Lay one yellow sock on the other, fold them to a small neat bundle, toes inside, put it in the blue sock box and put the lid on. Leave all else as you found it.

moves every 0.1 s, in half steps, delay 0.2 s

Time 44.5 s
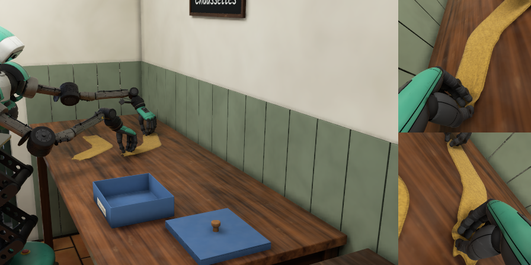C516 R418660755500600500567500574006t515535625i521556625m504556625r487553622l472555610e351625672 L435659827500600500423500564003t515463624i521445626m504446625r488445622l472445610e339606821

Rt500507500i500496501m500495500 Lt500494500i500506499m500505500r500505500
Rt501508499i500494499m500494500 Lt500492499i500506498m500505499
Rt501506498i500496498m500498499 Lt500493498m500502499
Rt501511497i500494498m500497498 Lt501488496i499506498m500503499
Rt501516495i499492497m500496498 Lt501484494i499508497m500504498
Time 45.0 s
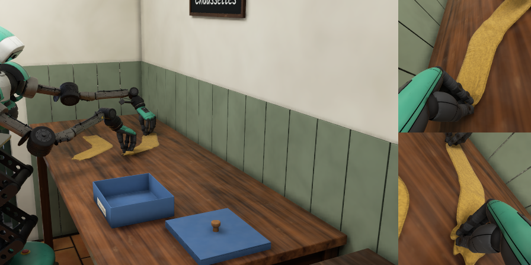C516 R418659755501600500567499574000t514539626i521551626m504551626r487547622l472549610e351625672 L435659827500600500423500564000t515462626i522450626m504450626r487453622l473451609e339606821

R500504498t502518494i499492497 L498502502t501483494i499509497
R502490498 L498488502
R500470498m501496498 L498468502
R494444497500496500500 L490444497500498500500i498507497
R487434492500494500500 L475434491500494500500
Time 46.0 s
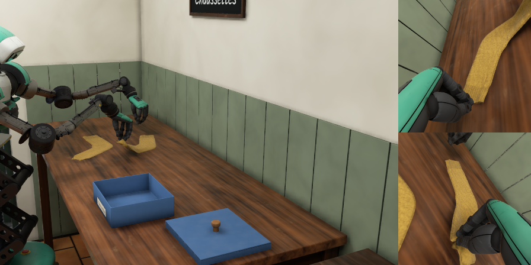C516 R413642752500600499560501580000t514539626i521550625m504550626r487547622l472549610e353621668 L423641824500600500418500557000t513457624i521452625m503452625r487453622l473451609e327612833

R459456475500480502500 L415454470500482502500t502495499i500499500
R460456477500482502500 L417456472498482502500t502496499e431480542
R464460478500484502500 L425460473498484502500
R474470483500486500500 L444468479498488500500t502497499
R485482490500492500500 L465480488498492502500
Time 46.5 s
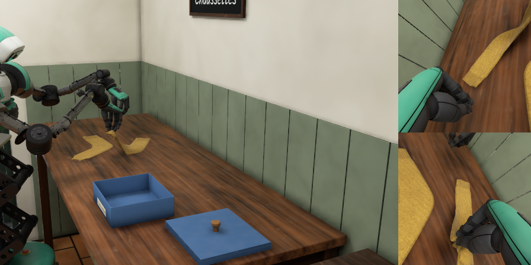C516 R402630745500600499546500589000t514540626i521550625m504550626r487547622l472549610e353619660 L400629817500600501409500542000t513459625i521451625m504449625r487449622l473447609e305613846

R495492495 L484490496i500498500
R498498500500498502500 L496498500
L500500500500500500500t501497499
Li501498500
hold
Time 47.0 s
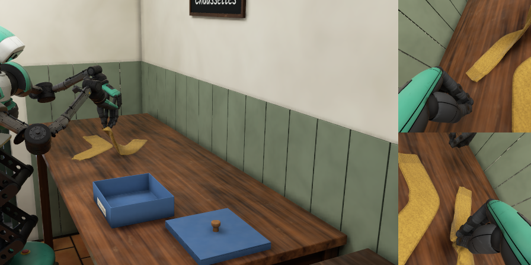C516 R399627743500600500541501591000t514540626i521550625m504550626r487547622l472549610e353618658 L393626814499600500407499538000t513459625i521451625m504450625r487449622l473447609e299610850

hold
hold
hold
hold
hold
hold
Lt501498499
hold
hold
Lt501496499m500501500
hold
hold
Lt501497499
hold
Li501497500
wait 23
L502502500500502500500t501498499i501496501m500500499l500499501
L506510497500506500500t501503500i501492501m500495500r500495500l499494501
L515518492500514500500t501512500i500484501m500489500r500492499l499488501
L528528487500524500500t500516500i501480501m500485500r500488500l500489500
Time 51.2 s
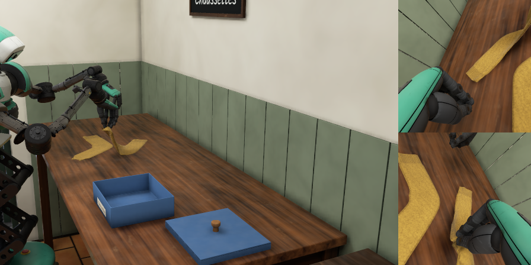C516 R399627743499600500541501591000t514540626i521550625m504550626r487547622l472549610e353618658 L394626814499600500408499539000t513459624i522451625m504450625r487449622l473446609e299610849

L538536482500530500500t500513500i500485499m500487500r500492499
L543540481500532500500i499492499r500491500l501493499
L543542481500534500500t501502500i499498499
L543542481500534498500t501500500i499500500l500496500
L543540481500534498500
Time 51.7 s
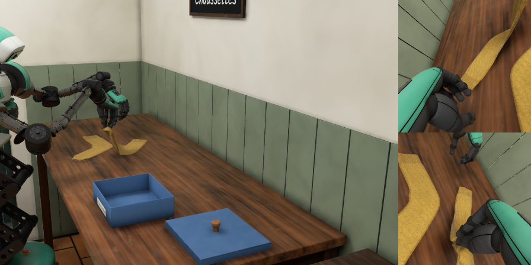C516 R399627743499600499541501591000t514540626i521550625m504550626r487547622l472549610e353618658 L402634811499600500418499558027t514475624i522432626m504433625r487436621l473434609e308615844

L543540481500536500500
L543540479500536500500t501499500i499501499
L543540479500534498500
L541542481500532498500i500501500
L538544484500532498500
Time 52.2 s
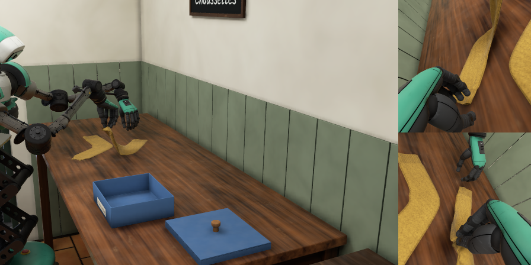C516 R399627743500600499541501591000t514540626i521550625m504550626r487547622l472549610e353618658 L414646805499600500442500582028t515475624i521432626m504432625r487432621l473430609e322617834

L532546486500526500500
L517544492500514500500
L504536498
L500524502
L498518504502500500500
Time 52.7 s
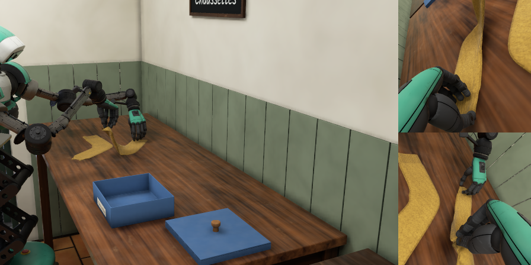C516 R399627743499600500541501591000t514540626i521550625m504550626r487547622l472549610e353618658 L423658800500600500464500593026t515474624i521433626m504432625r487432621l473430609e335615822

L498514504
R504502500 L500512504i500498501
hold
Li500497500m499499501
L498512504i499497500
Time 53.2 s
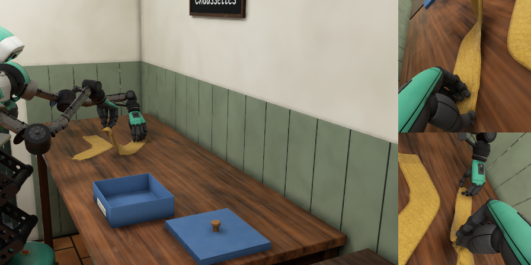C516 R399627743500600500541501591000t514540626i521550625m504550626r487547622l472549610e353618658 L423659800501600499465501594025t515474624i521434625m504433625r487432621l473430609e335615821

Li499497501
Lt500499500i500498501m500499501r500503500l500503500
Lt500495499i500501500m501500500r500505500l500506500
Lt501490498i500503499m500502500
Lt501490498i500504499r500503500
L497506506m500502500
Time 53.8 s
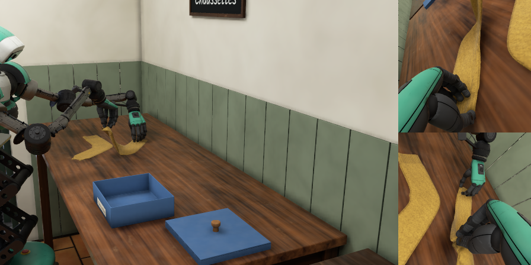C516 R399627743500600500541501591000t514540626i521550625m504550626r487547622l472549610e353618658 L423659800501600499465501594022t515472624i521434625m504434625r487436621l472434609e335615821

L497494506t500496499i500503500m500502500r500502500l500502500
L497474506
L496450504500496500500t500498500i500502500m500502500r500502500l500502500
L489436505500490500500t500498500i500502500m500502500r500502500l500502500
L475440509500480500500t500498500i500502500r500502500
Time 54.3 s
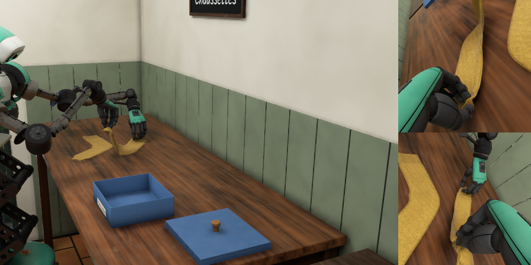C516 R399627743499600500541501591000t514540626i521550625m504550626r487547622l472549610e353618658 L423654801500600500464500593009t516462622i521439624m504437624r487439621l472437609e334614823

L466450514500472500500t499508502i500496501m500498501r500500501
L472468513500476500500t499503502i500501501m500503501r500504500l500506500
Lt499502502i500501501r500505500
Lm500505500r500506500l500506500
Lt500497501i500504500m500505500r500505500l500504500
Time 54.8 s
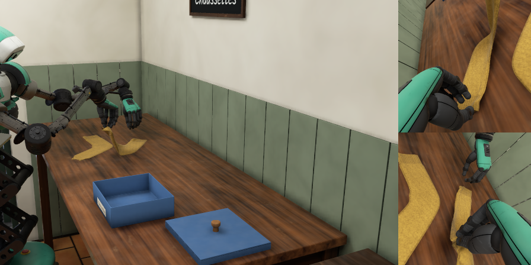C516 R399627743500600500541501591000t514540626i521550625m504550626r487547622l472549610e353618658 L417643804501600500448500585010t515465624i521440625m504440625r487443622l472443610e326616831

L500498500500500500500t500496500i500504500m500505500r500504500
Lt500496500i500505500m500505500
Lt500499500i500501500m500501500r500497500l500498500
L506510497500504500500t500508500i500493500m500491500r501492499l500490500
L517522492500510500500t500514500i500487500m500488499r500487500l500485500
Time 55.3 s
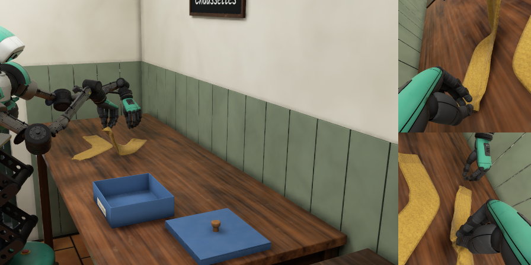C516 R399627743499600500541501591000t514540626i521550625m504550626r487547622l472549610e353618658 L417642804501600500448500585000t515461624i521445625m504447625r487448622l472447610e327616831

L528538487500514500500m500487500r500490500
L532552486500516500500r500490500l501492500
L521554488500512500500r500494500l500496500
L509546495
L500530500
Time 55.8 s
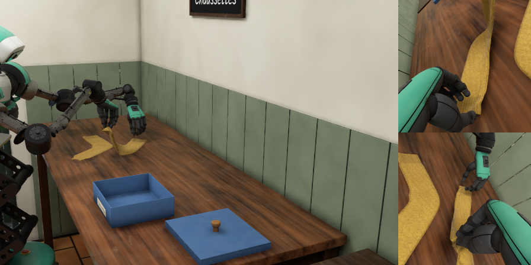C516 R399627743499600500541501591000t514540626i521550625m504550626r487547622l472549610e353618658 L423652801500600500457500591027t515474624i521432625m504432625r488434621l473431610e333615825

L498514500
L498506500
L500506500
hold
hold
